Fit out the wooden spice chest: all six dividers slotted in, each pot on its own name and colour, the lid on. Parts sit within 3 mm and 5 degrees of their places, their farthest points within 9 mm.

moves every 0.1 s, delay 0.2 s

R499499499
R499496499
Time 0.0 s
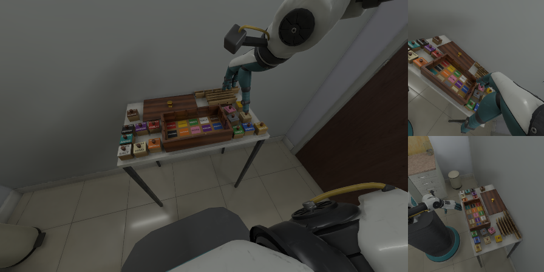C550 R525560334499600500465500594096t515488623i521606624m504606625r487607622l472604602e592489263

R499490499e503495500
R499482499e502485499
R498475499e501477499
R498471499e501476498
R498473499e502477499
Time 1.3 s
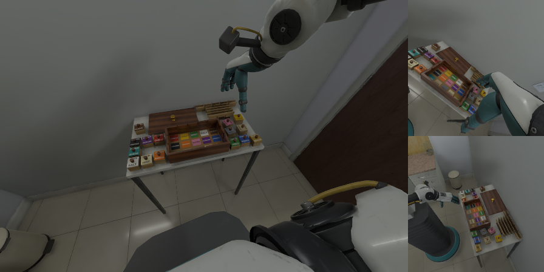C548 R523559339499600500465500594096t515488623i521606624m504606625r487607622l472604602e588487266

R499481500e503480503
R499487500e503484505
R498494500
hold
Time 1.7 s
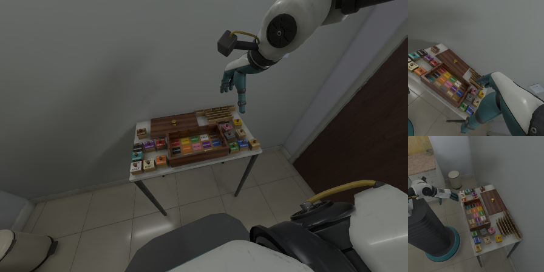C548 R523560340499600500465500594096t515488623i521606624m504606625r487607622l472604602e588487268

hold
hold
hold
hold
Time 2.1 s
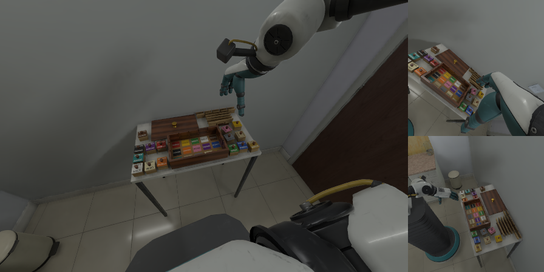C548 R523562340499600499465500594096t515488623i521606624m504606625r487607622l472604602e588488268

hold
R496498499499501502500
R493498499498502505500
R490498498496504508500
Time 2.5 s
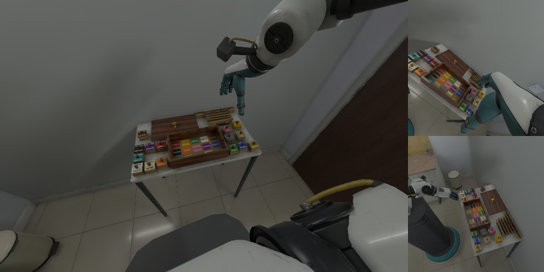C548 R522562340499600499465500594096t515488623i521606624m504606625r487607622l472604602e588488268

R486497497495505512500
R483496496493507515500
R480494496491508518500
R477492496489510521500
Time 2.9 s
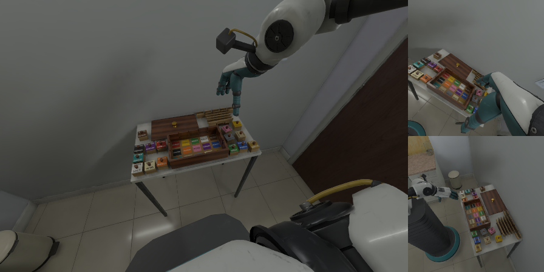C548 R517561339484598493472502596096t515488623i521606624m504606625r487607622l472604602e590490270

R475489497487512525500
R475487498485514528500
R476483500483515529500
R477479503480517531500
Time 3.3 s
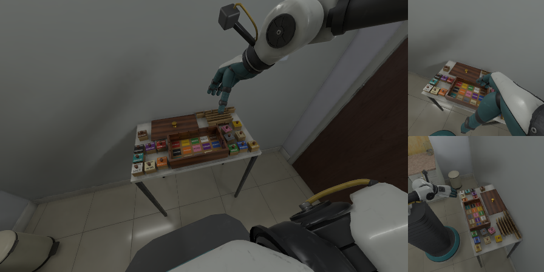C548 R507557338452586483485511598096t515488623i521606624m504606625r487607622l472604602e594495273

R479475507477518534500
R483473511474520535500
R488472517472521537500
R495472522469522537500
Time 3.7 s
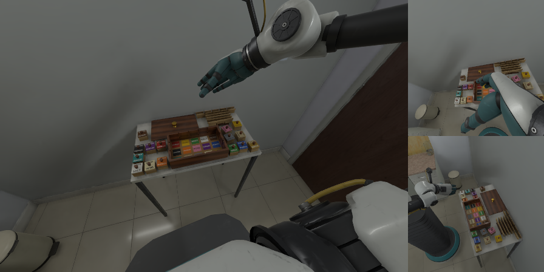C548 R498547340416550478498537593096t515488623i521606624m504606625r487607622l472604602e600504278

R502473527466523538500
R509476533462524539500
R515483537460524539500
R522491541458525540500
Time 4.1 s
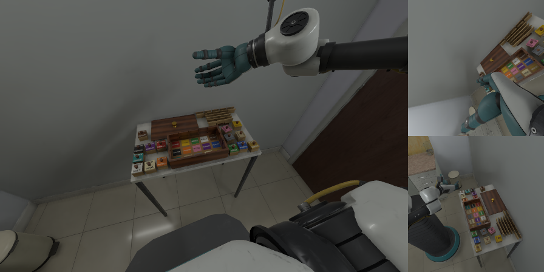C548 R498535351400495497495573568096t515488623i521606624m504606625r487607622l472604602e607516282

R529500544455525540500
R535509546453525541500
R542517548451525542500
R548524549449527544500
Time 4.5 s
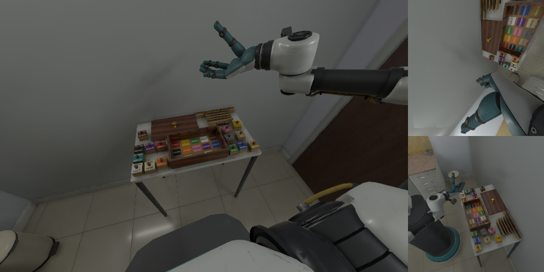C548 R511533369421457544463590523096t515488623i521606624m504606625r487607622l472604602e612531284

R555526548450528545500
R559526545452529546500
R564525542455530547500
R571525540457532547500
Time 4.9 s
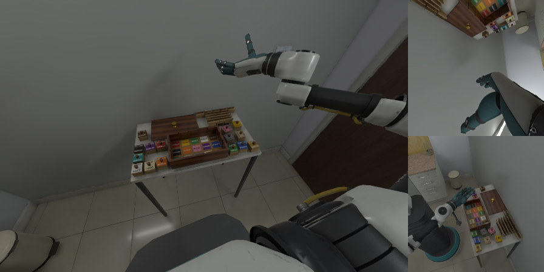C548 R534544390471472591418557492096t515488623i521606624m504606625r487607622l472604602e615547284

R576528537461533545500
R576531531467533539500e494541505
R571535525472532532500e492545508
R561539517475528525500
